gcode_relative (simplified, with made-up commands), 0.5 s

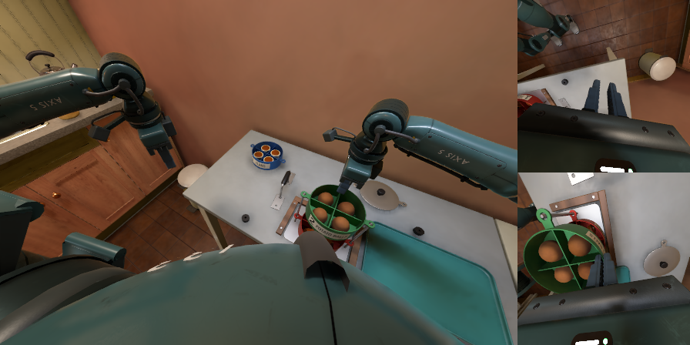R 436 -126 179, 0 1 -100, 97 -25 -1, 3. L 355 338 237, 0 0 -100, 67 74 0, 15. Base. Head 16 49. Camera 105 21 562, 63 18 -75, 27 -96 0

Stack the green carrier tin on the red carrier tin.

T1 G91 G1 X-0.3 Y-0.1 Z-39.2 A0.0 B0.0 C0.0 S0.0
